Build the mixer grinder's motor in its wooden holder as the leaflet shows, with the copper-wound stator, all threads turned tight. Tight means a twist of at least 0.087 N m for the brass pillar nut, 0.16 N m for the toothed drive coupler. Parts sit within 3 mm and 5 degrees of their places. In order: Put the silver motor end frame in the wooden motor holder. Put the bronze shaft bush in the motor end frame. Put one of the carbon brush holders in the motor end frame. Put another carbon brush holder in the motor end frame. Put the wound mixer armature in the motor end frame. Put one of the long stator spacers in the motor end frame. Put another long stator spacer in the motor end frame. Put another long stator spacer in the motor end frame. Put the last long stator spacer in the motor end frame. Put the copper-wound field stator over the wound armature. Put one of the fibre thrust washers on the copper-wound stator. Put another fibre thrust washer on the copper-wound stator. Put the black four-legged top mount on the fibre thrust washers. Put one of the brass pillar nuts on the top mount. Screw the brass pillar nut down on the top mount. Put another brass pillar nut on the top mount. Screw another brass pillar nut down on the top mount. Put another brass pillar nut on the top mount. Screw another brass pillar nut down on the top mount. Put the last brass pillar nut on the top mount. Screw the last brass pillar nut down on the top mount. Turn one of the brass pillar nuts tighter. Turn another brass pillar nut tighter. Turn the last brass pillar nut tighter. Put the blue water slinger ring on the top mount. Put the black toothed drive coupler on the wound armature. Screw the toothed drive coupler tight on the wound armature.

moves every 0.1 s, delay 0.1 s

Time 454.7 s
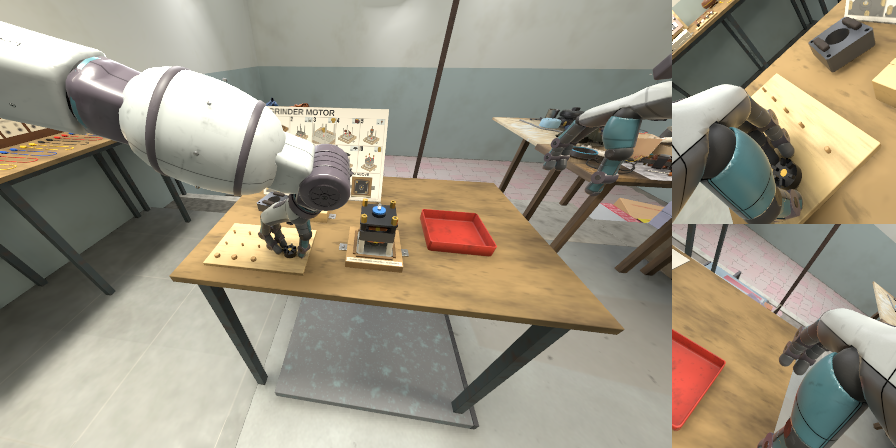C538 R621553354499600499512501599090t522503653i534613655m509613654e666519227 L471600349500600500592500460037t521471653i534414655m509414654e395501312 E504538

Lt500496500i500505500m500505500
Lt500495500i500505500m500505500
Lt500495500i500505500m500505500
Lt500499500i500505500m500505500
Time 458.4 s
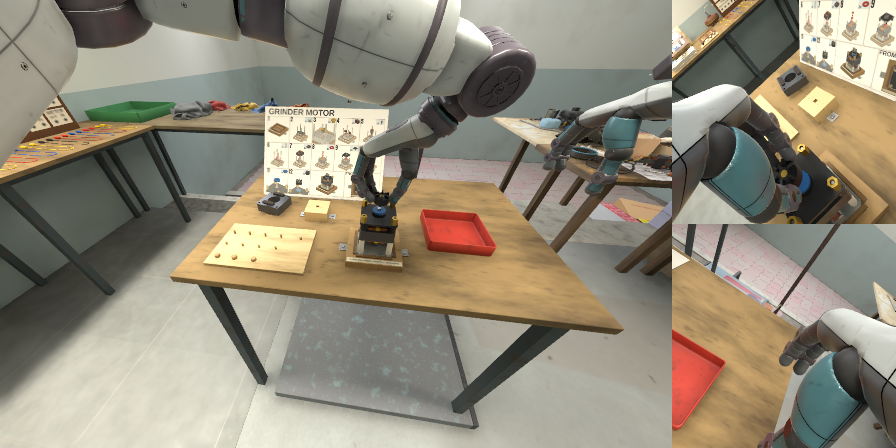C538 R621553355499600499512501599090t522503653i534613655m509613654e666519227 L525565354500600500591501459026t521467653i533420655m509421655e442485316 E504538

L500506501t500491499m500505498
L500504500
hold
hold
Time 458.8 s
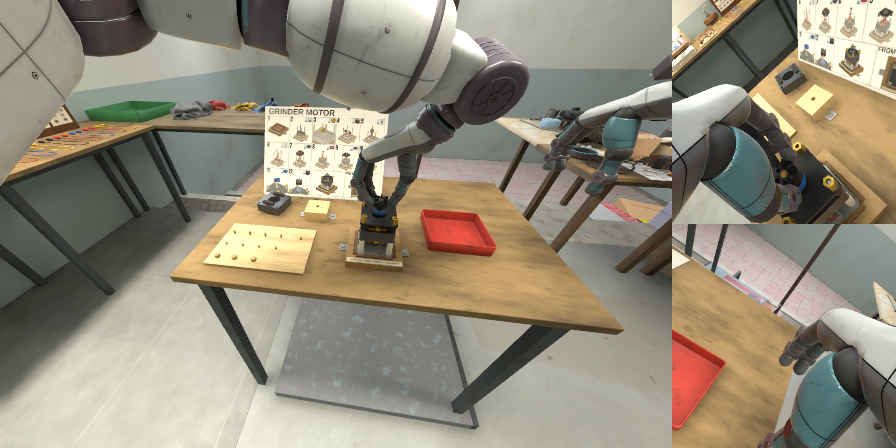C538 R621553354499600499512501599090t522503653i534613655m509613654e666519226 L524567354500600500591501459026t521467654i533421655m509421654e442486317 E504538

hold
L500501500
L500503500
hold
hold
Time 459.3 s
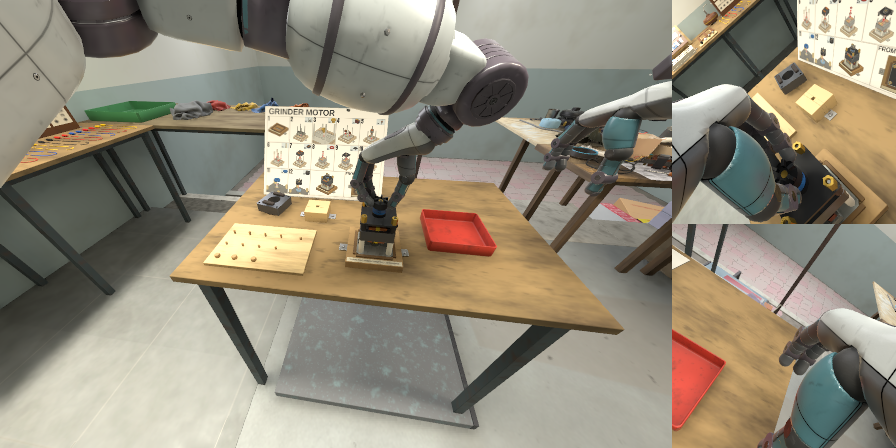C538 R621553354499600499512501599090t522503653i534613655m509613654e666519227 L524568354500600500591501459026t521467654i533421655m509421654e442487317 E504538

hold
L500501500499523500500t501488497i500506498m500505498e483494496
L500501500499546500500t501484496i499508498m500507497
L498500499500557499500t502484496m500508497
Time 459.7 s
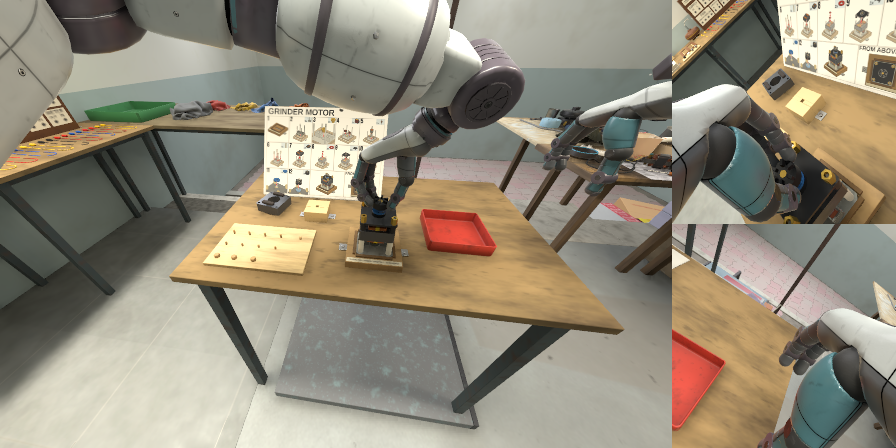C538 R621553354499600499512501599090t522503653i534613655m509613654e666519227 L524568354499600499573500432025t521467653i534421654m509421654e435485316 E504538

L498500499501558499500e436520500
L498500500501557499500t501484496
L499500501500556498500
L499500500500554498500e440526491
